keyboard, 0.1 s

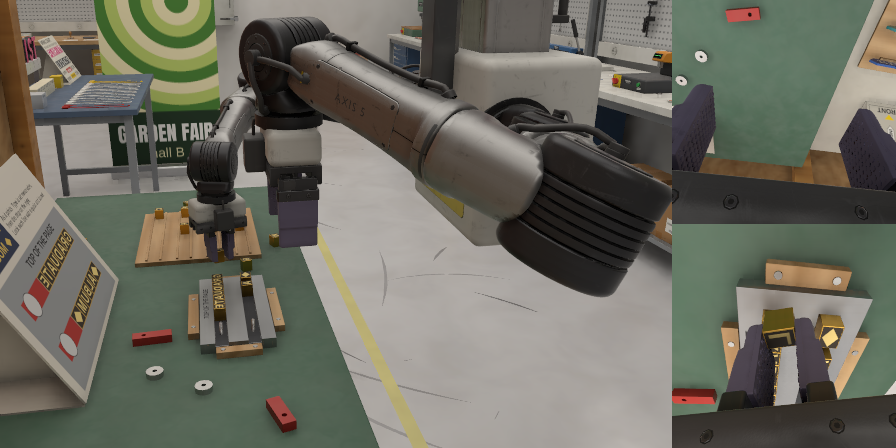R -218 473 1165, 0 100 0, 89 0 46, 19. L -49 241 690, 0 100 0, 19 0 -98, 94. Base. Camera 551, 0 34 94, 100 0 0

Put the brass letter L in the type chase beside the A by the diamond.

R> d15 f1 s20 e4 x9
